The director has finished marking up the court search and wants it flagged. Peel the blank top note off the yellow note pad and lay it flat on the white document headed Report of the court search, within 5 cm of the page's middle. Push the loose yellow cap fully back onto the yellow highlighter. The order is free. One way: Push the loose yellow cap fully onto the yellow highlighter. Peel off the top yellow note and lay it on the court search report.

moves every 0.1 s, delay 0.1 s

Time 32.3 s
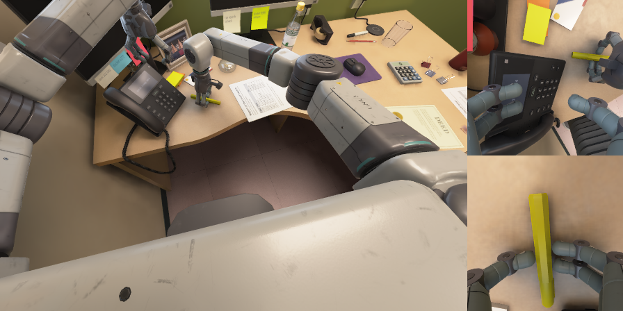C567 R471645378499600500472500404025t500477630i512520630m488520630e548568326 L432597378500600500598500480053t500536632i512466634m488466634e399559289 E487559

Rt500496500m500506501
hold
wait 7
R501497499
R501488499
R502478499
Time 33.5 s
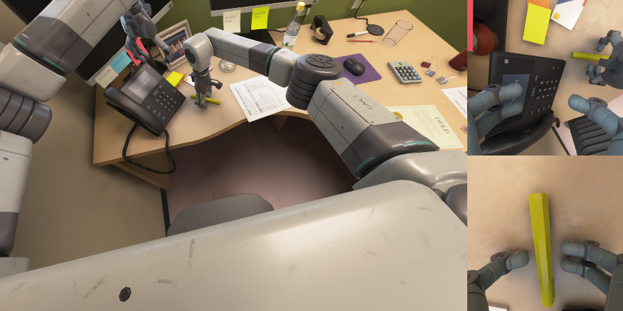C567 R471644378500600500472500404035t500473630i512525630m488525631e548567326 L432597378500600500598500480053t500536632i512466634m488466634e399559289 E487559

R509467498500501500500
R520464496500503499500
R537472497500504500500
R549488495500505500500
R556495495499507500500
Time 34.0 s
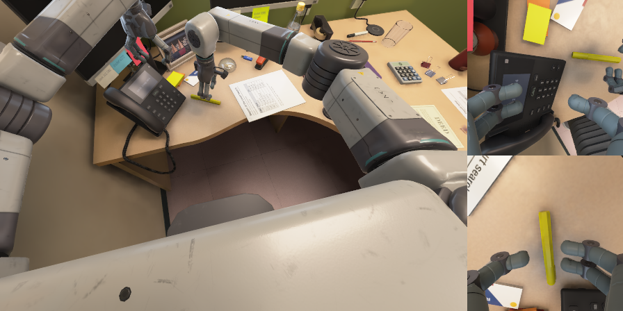C567 R482630378500600501468501405035t500473630i512525630m488525631e566561329 L432597378500600500598500480053t500536632i512466634m488466634e399559289 E487559

R555495495499507500500 L502499499
R556494495499507500500 L505501501500501500500
R553494494500506500500 L509503503500502501500
R555495495500506500500 L513506505500503501500
R554495495500506500500 L516508506501503501500
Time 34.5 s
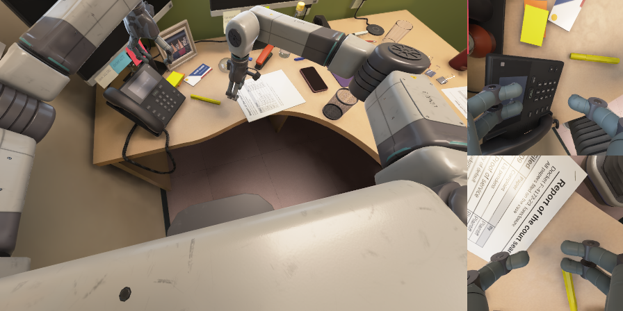C567 R511628376499600501456501410035t500473630i512525630m488525631e593560323 L435598379499600500598501479053t500536632i512466634m488466634e402559291 E487559

R555495495499507499500 L520510508501503502500
R555495495499507499500 L522511510501504502500
R555495495500506500500 L523514511501505502500
R555495495500506500500e534492477 L522517510501505502500
R554494494500507500500 L521517509501504502500
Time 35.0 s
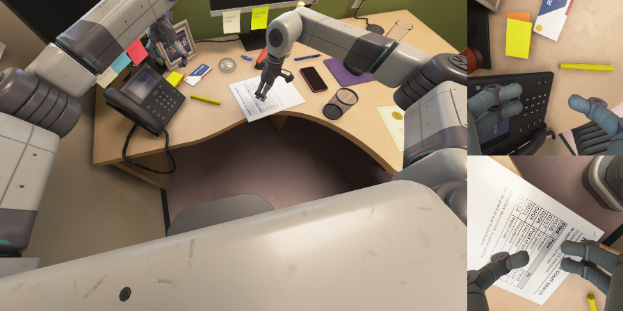C567 R541626374499600501446500416035t500473630i512525630m488525631e615557311 L446606385496600501596504471053t500536632i512466634m488466634e414560295 E487559

R553493494500507499500 L518516508501504501500
R553495495499506499500 L516516506501504501500
R551495495499506500500 L513515505501503501500
R543495496500505500500 L510512504501503501500
R534495497500504500500 L508508503
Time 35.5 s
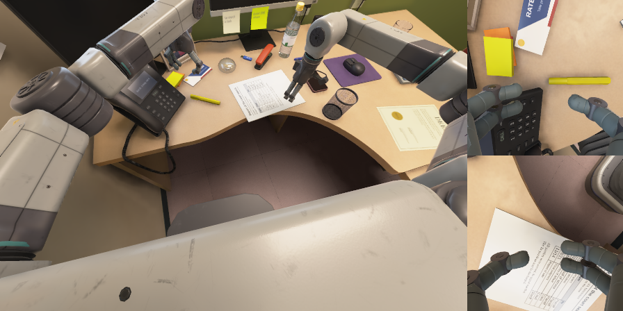C567 R569624372499600500436500423035t500473630i512525630m488525631e629554297 L454615390494600502593507465053t500536632i512466634m488466634e426561298 E487559

R518497498 L504503500
R505498498500501499500
hold
hold
hold
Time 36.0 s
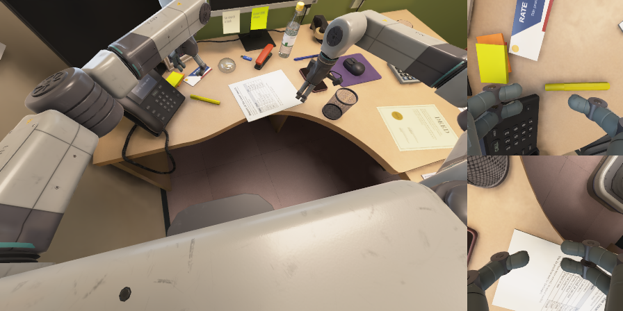C567 R576623372500600500434500425035t500473630i512525630m488525631e631554295 L456617391493600502593507464053t500536632i512466634m488466634e428561298 E487559

hold
hold
R498498499 L498499497
hold
hold
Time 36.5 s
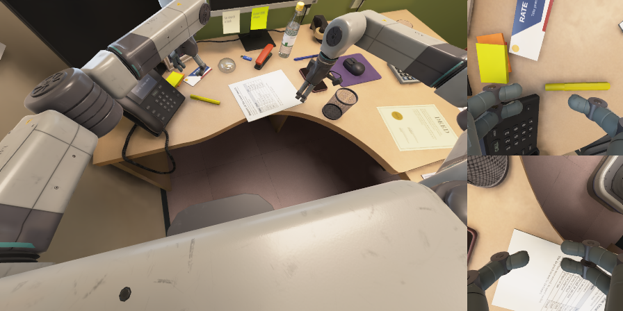C567 R575623372500600500434500425035t500473630i512525630m488525631e630554295 L456617391493600502593507464053t500536632i512466634m488466634e427561298 E487559

hold
hold
L500497498
Re499502502 Le502498503
L499497497
R499497499e500507502 Le497506504
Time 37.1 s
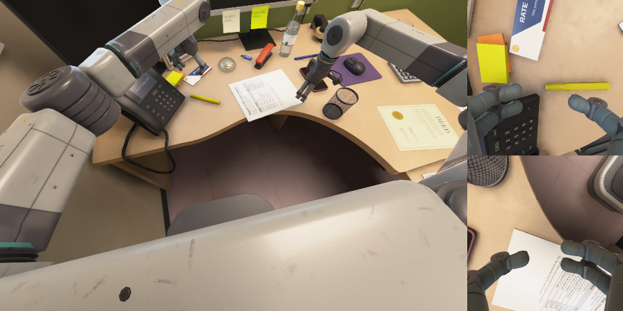C568 R576622371500600500434500425035t500473630i512525630m488525631e631553295 L456615390493600502593507464053t500536632i512466634m488466634e426560298 E487559

Re501510502 L499496498e498508505
Re501513503 Le497511506
Re501512502 Le496510506
Re501514503 Le495511507
R499496498e501516503 L499497498e494513508
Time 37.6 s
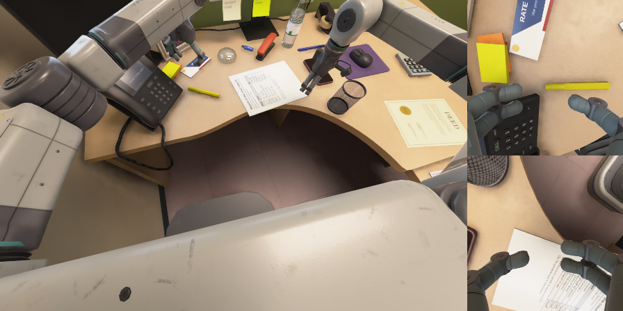C570 R577614367500600500434500425035t500473630i512525630m488525631e633551291 L457607386493600502593507464053t500536632i512466634m488466634e422558296 E487559

Re501518504 Le494515509
Re501519504 Le495516509
Re501520505 L499496498e495516509
Re501520505 Le495516510
Re500521506 Le496517511
